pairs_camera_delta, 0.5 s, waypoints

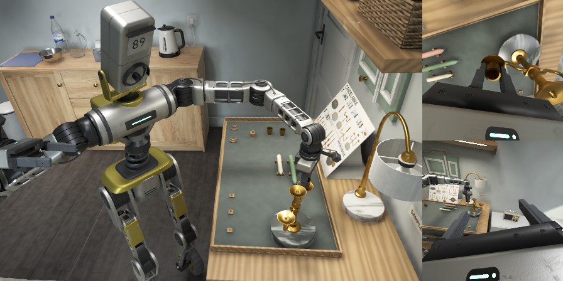R -374 35 785, 100 5 -5, -6 26 -97, 110. L 339 149 1143, 6 81 58, -55 51 -66, 29. Base. Camera 983, -6 -81 -58

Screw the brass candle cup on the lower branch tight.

R: position x=+0 y=+0 z=+0 | L: rotation rx=+0.0 ry=+0.4 rz=+0.3 grip=+12 | base forward=+0 left=+0 turn_left=+0.0
